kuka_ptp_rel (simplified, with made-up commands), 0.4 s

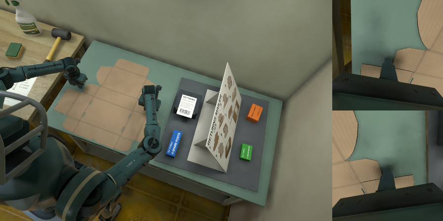R joints 66 15 -76 52 67 -82 26, 579 -133 23, -1 -1 -100, 18 -98 0, 0. L joints 62 47 -78 82 72 -78 46, 502 291 23, 0 0 -100, 18 -98 0, 0. Torso joints 435. Base. Camera 82 -461 1262, 40 18 -90, 51 -86 5

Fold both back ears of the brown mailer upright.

R: PTP_REL {A1 -0.72, A2 -0.85, A3 -0.10, A4 -1.85, A5 -0.39, A6 1.16, A7 -0.81}
L: PTP_REL {A1 -0.87, A2 -0.65, A3 -0.17, A4 -1.32, A5 -0.46, A6 1.09, A7 -0.49}
